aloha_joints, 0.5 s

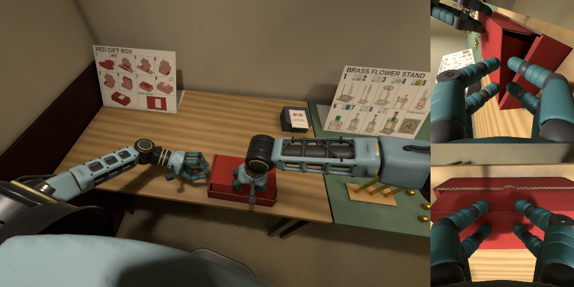R joints 87 13 -115 100 77 -64 -10, 389 7 893, 7 2 -100, -20 98 0, 29, tips 18 -23 131, 19 22 131, -19 22 131, -19 -23 131. L joints -1 51 -29 91 128 -54 -84, 397 167 877, 19 -92 -34, -41 24 -88, 8, tips 19 14 129, 19 -10 127, -19 -10 127, -19 14 128. Torso joints 784. Base. Head 20 54. Camera 121 27 1474, 55 20 -81, 34 -94 0
[-0.024, 0.894, -0.502, 1.580, 2.235, -0.948, -1.465, 0.07, 0.019, 0.014, 0.129, 0.019, -0.010, 0.127, -0.019, -0.010, 0.127, -0.019, 0.014, 0.128, 1.511, 0.225, -2.008, 1.741, 1.349, -1.120, -0.174, 0.26, 0.018, -0.023, 0.131, 0.019, 0.022, 0.131, -0.019, 0.022, 0.131, -0.019, -0.023, 0.131, 0.784, 0.000, 0.000, 0.000, 0.349, 0.949]

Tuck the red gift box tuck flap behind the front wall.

[-0.100, 0.970, -0.418, 1.602, 2.302, -1.000, -1.496, 0.20, 0.019, 0.019, 0.131, 0.019, -0.018, 0.130, -0.019, -0.018, 0.131, -0.019, 0.019, 0.131, 1.465, 0.209, -2.041, 1.721, 1.300, -1.092, -0.151, 0.27, 0.018, -0.023, 0.131, 0.019, 0.023, 0.132, -0.019, 0.022, 0.132, -0.019, -0.023, 0.131, 0.784, 0.000, 0.000, 0.000, 0.349, 0.949]
